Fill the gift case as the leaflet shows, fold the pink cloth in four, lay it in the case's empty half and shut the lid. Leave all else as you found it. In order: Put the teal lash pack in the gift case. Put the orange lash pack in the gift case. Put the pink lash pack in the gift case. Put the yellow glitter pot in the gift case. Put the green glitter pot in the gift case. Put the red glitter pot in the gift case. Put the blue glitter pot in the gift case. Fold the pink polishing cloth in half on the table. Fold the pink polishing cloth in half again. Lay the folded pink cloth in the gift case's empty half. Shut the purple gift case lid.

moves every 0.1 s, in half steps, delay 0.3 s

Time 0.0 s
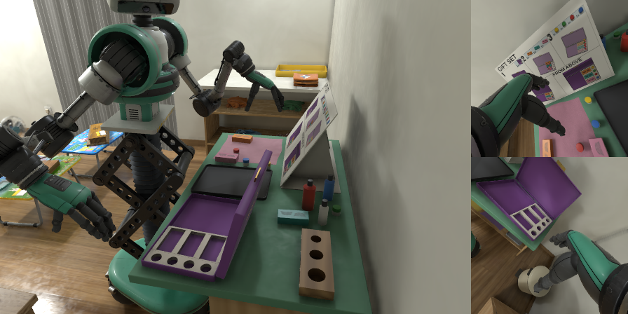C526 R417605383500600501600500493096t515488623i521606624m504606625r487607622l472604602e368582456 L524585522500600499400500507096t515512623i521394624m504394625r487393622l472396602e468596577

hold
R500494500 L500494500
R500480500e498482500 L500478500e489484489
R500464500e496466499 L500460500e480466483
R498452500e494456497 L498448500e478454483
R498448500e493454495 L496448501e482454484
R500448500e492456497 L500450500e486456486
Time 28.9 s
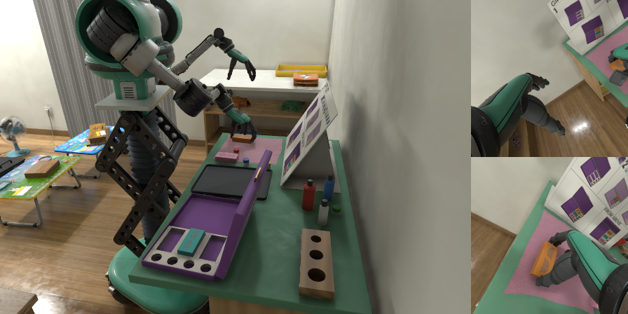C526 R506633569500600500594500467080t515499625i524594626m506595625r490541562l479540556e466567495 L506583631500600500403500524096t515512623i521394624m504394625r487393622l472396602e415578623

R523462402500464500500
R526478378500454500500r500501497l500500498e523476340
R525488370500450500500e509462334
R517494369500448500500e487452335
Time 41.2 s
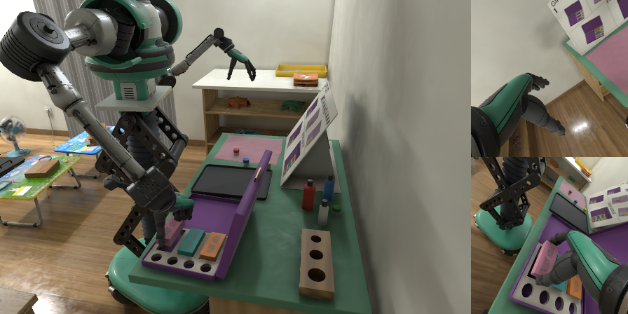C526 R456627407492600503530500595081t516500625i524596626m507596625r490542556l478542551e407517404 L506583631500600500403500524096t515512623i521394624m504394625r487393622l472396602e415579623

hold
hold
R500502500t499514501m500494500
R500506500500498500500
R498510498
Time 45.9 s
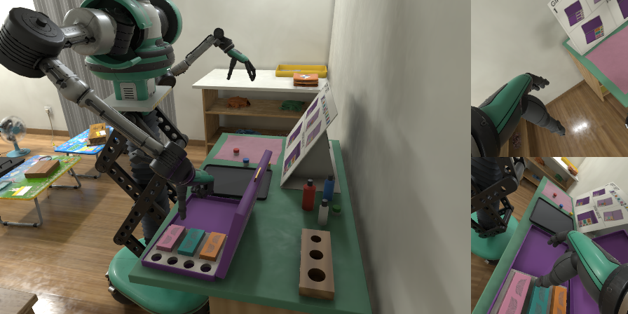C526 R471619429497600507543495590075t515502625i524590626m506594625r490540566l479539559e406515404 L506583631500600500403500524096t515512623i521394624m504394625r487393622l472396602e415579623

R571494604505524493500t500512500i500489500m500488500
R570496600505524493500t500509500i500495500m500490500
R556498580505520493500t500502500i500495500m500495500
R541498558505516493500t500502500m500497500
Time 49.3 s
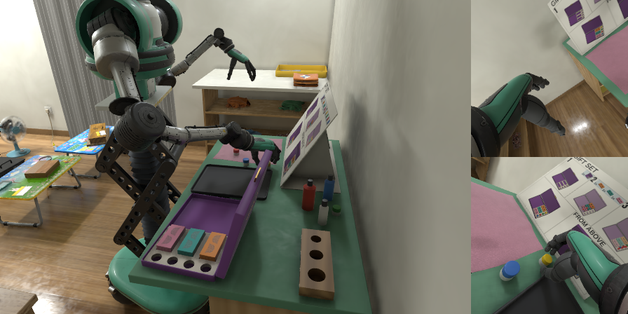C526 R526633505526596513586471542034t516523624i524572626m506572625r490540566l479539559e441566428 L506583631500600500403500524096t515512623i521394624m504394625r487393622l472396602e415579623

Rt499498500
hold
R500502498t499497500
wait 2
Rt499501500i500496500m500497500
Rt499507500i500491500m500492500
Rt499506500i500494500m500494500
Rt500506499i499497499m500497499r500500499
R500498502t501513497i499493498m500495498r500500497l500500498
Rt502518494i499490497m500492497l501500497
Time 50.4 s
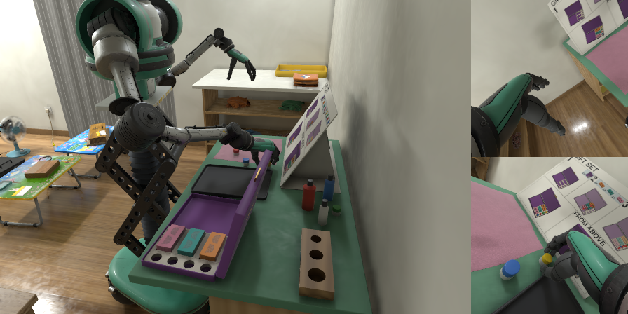C526 R526634505526596513586471542022t515528624i524565626m506566625r490540566l479539559e441566427 L506583631500600500403500524096t515512623i521394624m504394625r487393622l472396602e415579623

R498494500r500500497
R495472493t502517495i498489497m500493498r500500497l501501497
R488450482t502513496i498490497m500495498r500500497
R464458451r500500497l500500498
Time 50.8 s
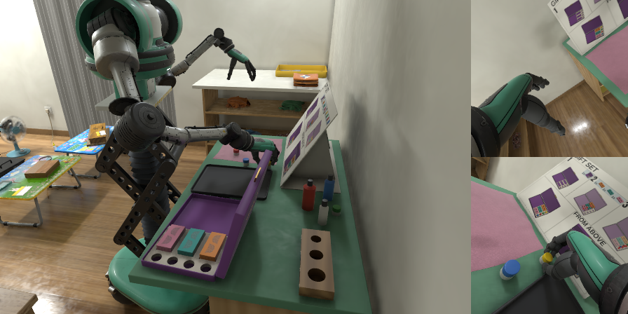C526 R526633505526596513586471542017t515532623i524564625m506563624r490540563l479539557e441566427 L506583631500600500403500524096t515512623i521394624m504394625r487393622l472396602e415579623

R438480417t502514496r500500497l500500498
R425494396500500500500t502517495i498489497m500494498l500500498
R423500389t502519494i498488497r500501497l500501498
R426498388500502500500t503520493i498488496m499493497
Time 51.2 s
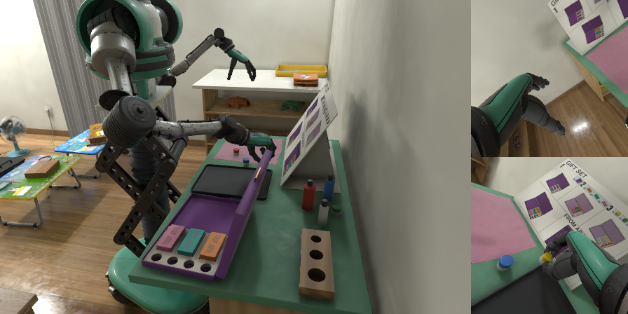C526 R519625495526596513586471542017t515531624i524564625m506562624r490540560l479540554e433557417 L506583631500600500403500524096t515512623i521394624m504394625r487393622l472396602e415579623

R431496390l500501499e441408460
R442494406r499501499l500501499e463410471
R454494421e480422481
R459494428500502502500
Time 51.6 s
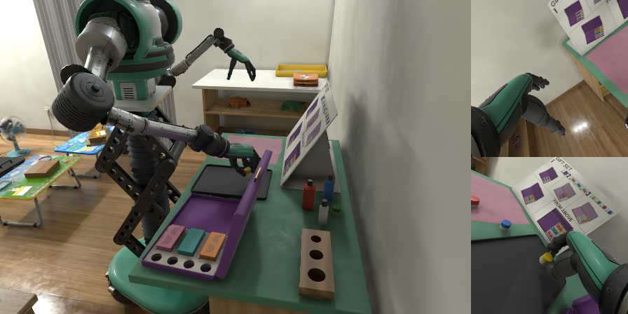C526 R503624471527595513586470541016t515532624i523564625m505562624r490541557l479541552e418539406 L506583631500600500403500524096t515512623i521394624m504394625r487393622l472396602e415579623

R461496426i498487496r500502499
R462494420
R463494415500502500500
R460494402500514500500
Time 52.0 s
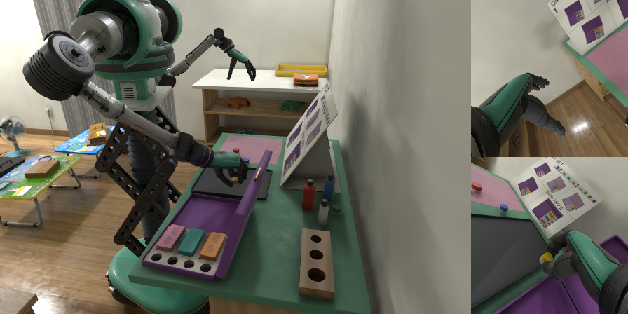C526 R494623454527596512587471540016t515532624i523564625m505561624r490542556l478542551e417521403 L506583631500600500403500524096t515512623i521394624m504394625r487393622l472396602e415579623

R460494386502530502500
R466496375502542502500
R472498371500546500500
R480498401498538500500e488490500
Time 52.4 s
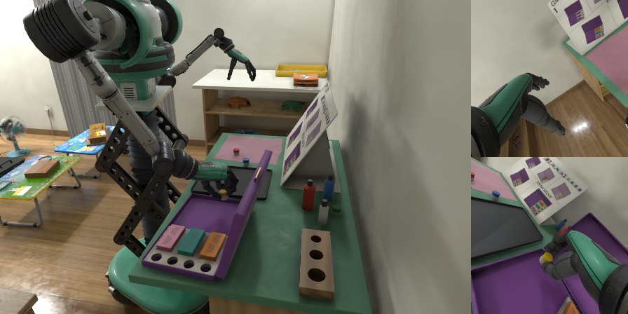C526 R486621433528596510590471531016t515532624i523564625m505561624r490543556l478542551e423506404 L506583631500600500403500524096t515512623i521394624m504394625r487393622l472396602e415579623

R488500438498524500500e468502498
R493502461498516500500e452512498
R496500467498514500500t502514496i499490497m501497499e448516499
R496498469500512500500t502512496e452514500
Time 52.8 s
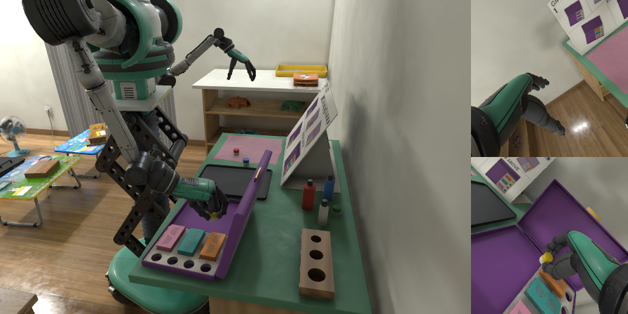C526 R482621411529596502595471507016t515532624i523564625m505561624r490543556l478542551e420502404 L506583631500600500403500524096t515512623i521394624m504394625r487393622l472396602e415578623

R496498467500512500500e458514501
R496502467500512500500i498491497e464516501
R496502465500514500500e469516502
R493500445500522500500e467514504
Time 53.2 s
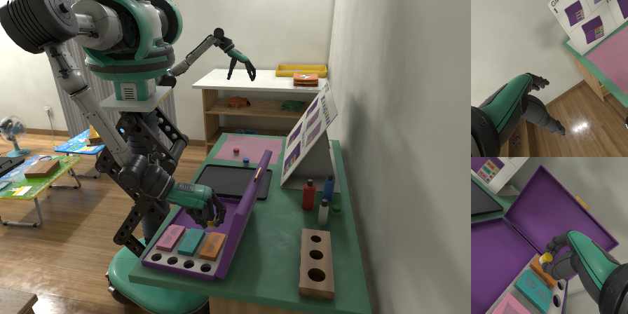C526 R481621404529596499596471498017t515531624i524564625m506562624r490543556l478542551e410506404 L506582631500600500403500524096t515512623i521394624m504394625r487393622l472396602e415579623

R490500420500530502500e469516504
R490508418500530500500t502515496e484516502
R493522441498522500500t502517495i499489497m500495498e500524498
R500534466498514500500t502519494m500494498e504530497
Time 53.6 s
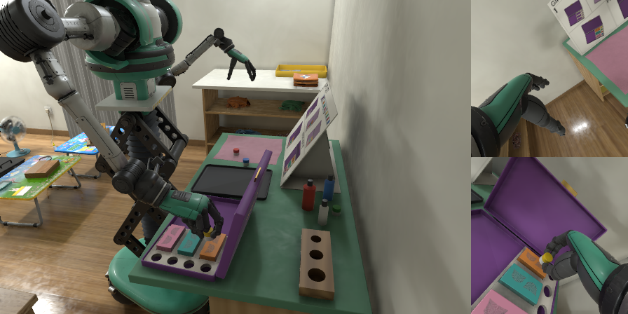C526 R479621392528596495594471482017t515531624i524564625m506562624r490543556l478542551e403509405 L506583631500600500403500524096t515512623i521394624m504394625r487393622l472396602e415579623

R504524484t503520493i498488496e506526497
R502514496e504514499
R498506502t503514496i498490497m499496498e498504500
R498504502t503513496i498491497
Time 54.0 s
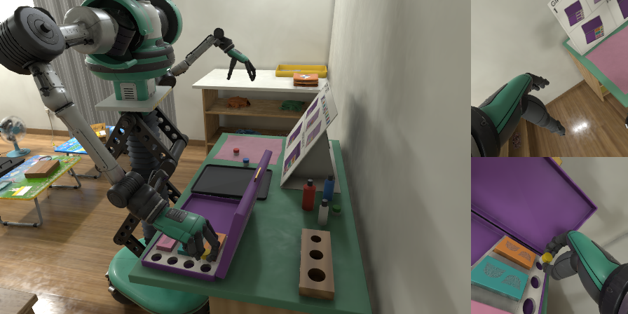C526 R479627383528596492591471472016t514532624i525564625m506562624r490543556l478542551e404515404 L506583631500600500403500524096t515512623i521394624m504394625r487393622l472396602e415579623

R500500500500500500500
Rm500497499
hold
hold
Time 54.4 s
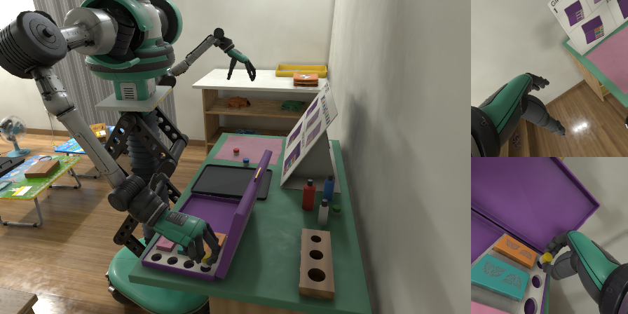C526 R479628383528596491591471472016t515531624i524564625m505561624r490543556l478542551e404516404 L506583631500600500403500524096t515512623i521394624m504394625r487393622l472396602e415579623

R501496496e488502500
R497492490501500504500e467510506
R499498492503500504500e454526512 Le502502502
R500508502505500505500e454538514 Le500498502
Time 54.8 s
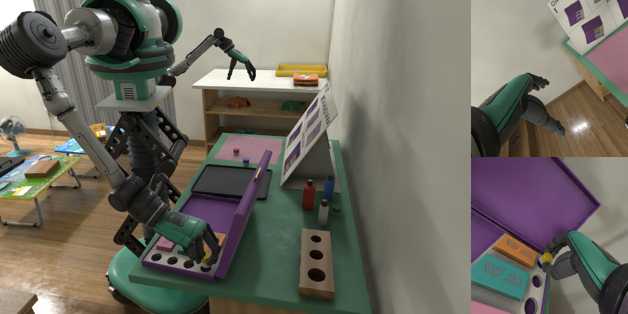C526 R479628383528596491592471472016t515531624i524564625m506562624r490543556l478542551e403516404 L506583631500600500403500524096t515512623i521394624m504394625r487393622l472396602e415579623

R501506504506500503500e466534514
R499504504504500502500t502513496e472528513
R500502502502500502500e483514508
R500504502502500502500e504504499
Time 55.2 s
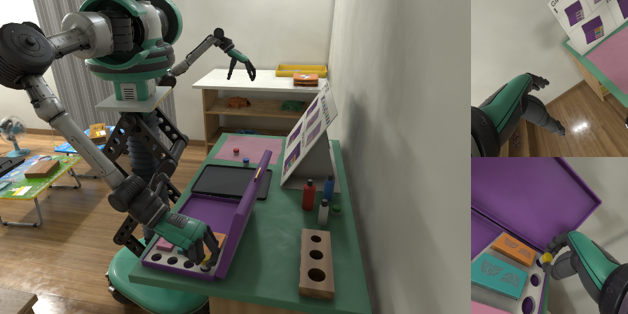C526 R478629382524597495592475471016t515531624i524564625m506562624r490543556l478542551e394523407 L506583631500600500403500524096t515512623i521394624m504394625r487393622l472396602e415579624

R502506502e515496494
R502504500e515494494
R500504498
R500502498
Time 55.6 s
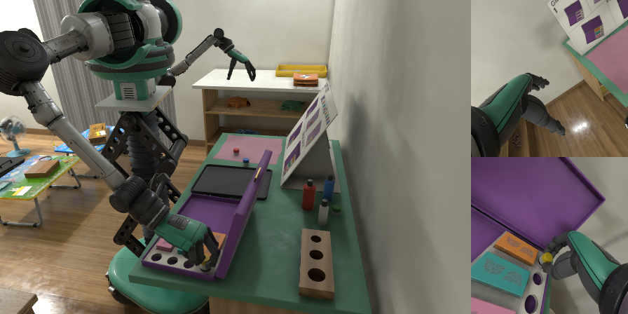C526 R478630383523597496593477471016t515531624i524564625m506562624r490543556l478542551e394524407 L506583631500600500403500524096t515512623i521394624m504394625r487393622l472396602e415579623

R500504500
R500504502e511496495
R500504502e511496495
Re508496497
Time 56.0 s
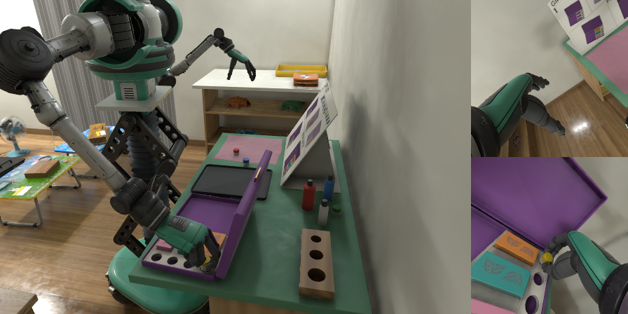C526 R478631382523597496593477471016t515531624i524564625m506562624r490543556l478542551e396524407 L506583631500600500403500524096t515512623i521394624m504394625r487393622l472396602e415579623

R500500500t502514495i498489497m500496498 L500500500
Rt503516495m500495498
hold
hold
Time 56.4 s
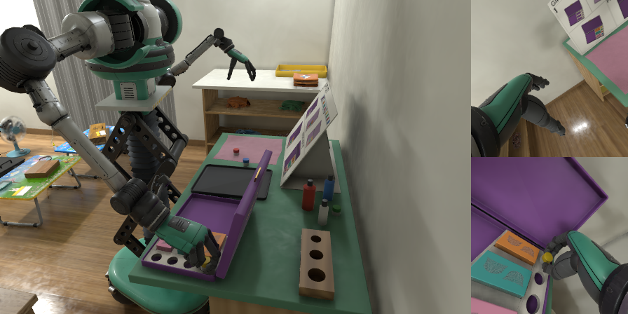C526 R478631383523597496593477471016t514532624i524564625m506562624r490543556l478542551e397523406 L506583631500600500403500524096t515512623i521394624m504394625r487393622l472396602e415578623

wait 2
R500500500498502500500t502514496
R500500500496502499500t501506498i499495498m500498499
Rt500499500i500501500m500501500e504494499
hold
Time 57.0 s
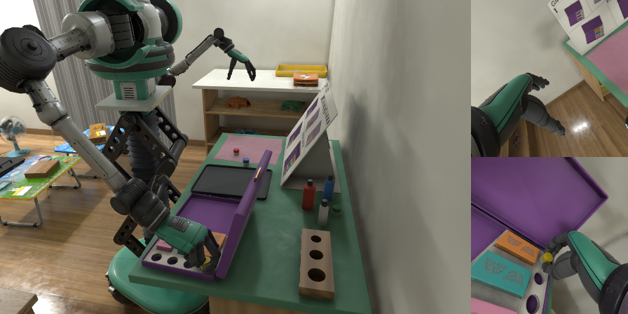C526 R478631383523597496593477471016t515532624i524564625m506562624r490543556l478542551e396523406 L506583631500600500403500524096t515512623i521394624m504394625r487393622l472396602e415578623

R498500500t500498500i500502500m500502500e511492495
Rt500498500i500502500m500502500e511490495
R498498500t500496500i500504500m500504500
R498490502498502500500t500491501i500505500m500507501r500498504l500498504e496490499
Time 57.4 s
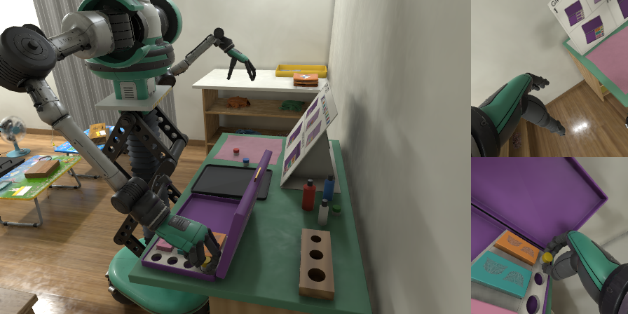C526 R478631383523597494592476470019t515530624i524566625m505563624r490543556l478542551e398522406 L506583631500600500403500524096t515512623i521394624m504394625r487393622l472396602e415578623

R493468507490500501500r500499504l500499503e475480505 L500498500
R489446521482496502500m501504501r500498506l501498506e460466513 Le498498498
R496444560489490507500r500500504
R509456600498484514500r500500503l501499504
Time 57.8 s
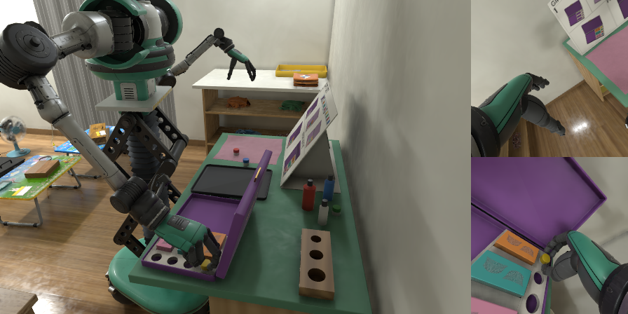C526 R478629383523597492592476470031t515524624i524571625m506569625r490542558l478540553e396519406 L506582631500600500403500524096t515512623i521394624m504394625r487393622l472396602e415578623

R522470624506480517500r500500502
R528484631512478518500i500499500r500500502
R534488631514478518500l500500501
R536486630514480516500r500499501
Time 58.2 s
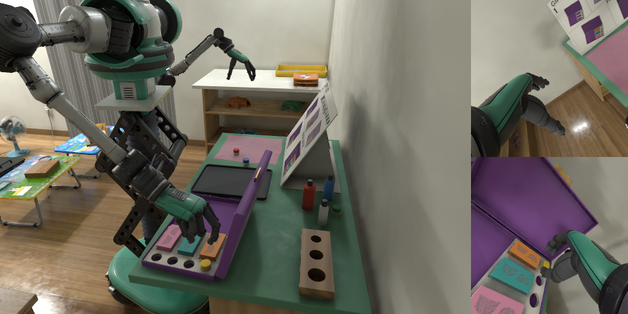C526 R477618398517598488596480479035t514522624i524572625m506572625r490541563l479539558e395509407 L506582631500600500403500524096t515512623i521394624m504394625r487393622l472396602e415578623

R540484630511488511500r500499501
R544484629503496506500
R548484627501498506500
R553482622
